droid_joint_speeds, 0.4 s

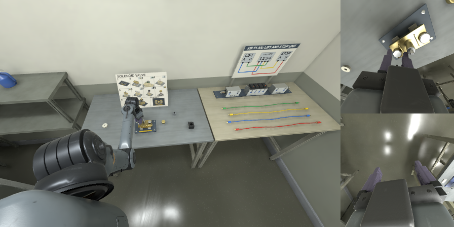R joints -30 98 12 120 -71 -3 122, 330 -457 262, 0 0 -100, 0 -100 0, 94. L joints 5 12 73 83 -14 -96 -32, 202 684 87, 0 0 -100, 45 -89 0, 31. Torso joints 632. Base. Head 66 52. Camera 191 69 899, 25 57 -78, 91 -41 0

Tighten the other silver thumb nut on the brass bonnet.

[0.00, 0.00, 0.00, 0.00, 0.00, 0.00, 0.00, 0.00, -0.01, 0.00, -0.01, -0.05, 0.00, 0.06, 0.01, 0.86, 0.000, 0.000, 0.000, 0.000, 0.00, 0.00]
